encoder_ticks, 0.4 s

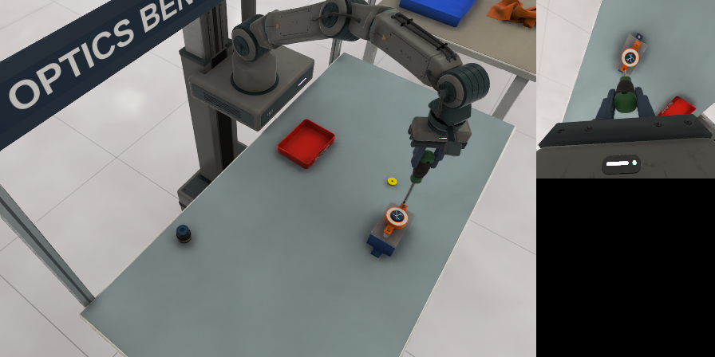R joints 7 51 -31 40 24 93 -150, 687 -197 283, 0 1 -100, -84 -55 -1, 32. Torso joints 536. Base. Camera 733 -903 1013, -33 50 -80, 81 58 2
2129,2624,1695,2506,2325,3112,344,32,536,0,0,2048

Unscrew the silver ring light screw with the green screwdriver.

2202,2636,1662,2462,2351,3148,573,30,536,0,0,2048
